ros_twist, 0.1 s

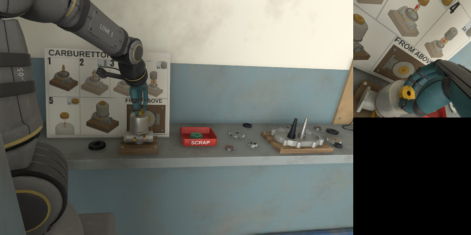R 447 -147 132, -1 1 -100, 93 -38 -1, 19, tips 12 23 104, 20 55 105, 5 55 105. Base. Camera -227 -163 376, 92 -14 -36, -13 -99 6

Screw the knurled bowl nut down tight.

twist: {linear: {x: 0.001, y: -0.005, z: 0.006}, angular: {x: -0.01, y: 0.00, z: -1.85}}
gripper: {position: 0.004}
thumb: {thumb_x: 0.000, thumb_y: 0.000, thumb_z: 0.000}
index: {index_x: 0.000, index_y: 0.000, index_z: 0.000}
middle: {middle_x: 0.000, middle_y: 0.000, middle_z: 0.000}
cmd_vel: {linear: {x: 0.000, y: 0.000}, angular: {z: 0.00}}
